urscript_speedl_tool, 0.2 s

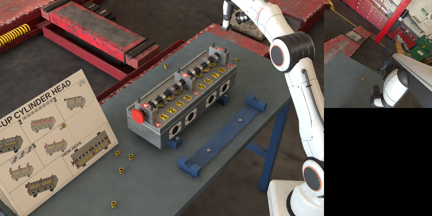R 291 960 1495, 0 100 -1, 74 1 67, 22, tips 23 36 155, 24 96 156, 9 62 105, -14 57 94, -31 55 84. Base. Camera 1178, 0 68 73, 100 0 0

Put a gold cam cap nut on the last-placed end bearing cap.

speedl(in_tool([0.024, 0.090, 0.069, 0.00, 0.00, 0.07]), a=5)
rq_move(214)
set_thumb([0.003, 0.007, -0.001])
set_index([0.000, 0.000, 0.000])
set_middle([0.000, 0.000, 0.000])
set_ring([0.000, 0.000, 0.000])
set_little([0.000, 0.000, 0.000])
set_base([0.000, 0.000, 0.00])
